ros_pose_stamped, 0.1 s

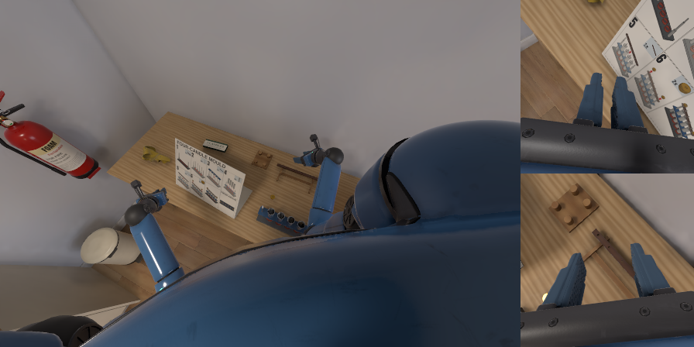R 488 -408 1007, 62 13 -77, 20 -98 0, 56. L 550 275 1013, 70 -5 -71, -8 -100 0, 16. Base. Camera 93 -26 1739, 46 -18 -87, -37 -93 0
right_pose: {position: {x: 0.4884, y: -0.4077, z: 1.0065}, orientation: {x: -0.936, y: -0.096, z: -0.337, w: 0.035}}
right_gripper: {position: 0.0556}
left_pose: {position: {x: 0.5503, y: 0.2749, z: 1.0133}, orientation: {x: 0.924, y: -0.038, z: 0.381, w: 0.014}}
left_gripper: {position: 0.0156}
base: {forward: 0.0000, left: 0.0000, turn_left: 0.000}

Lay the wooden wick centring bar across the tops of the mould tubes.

right_pose: {position: {x: 0.4880, y: -0.4068, z: 1.0073}, orientation: {x: -0.936, y: -0.097, z: -0.337, w: 0.035}}
left_pose: {position: {x: 0.5498, y: 0.2759, z: 1.0133}, orientation: {x: 0.923, y: -0.038, z: 0.381, w: 0.014}}
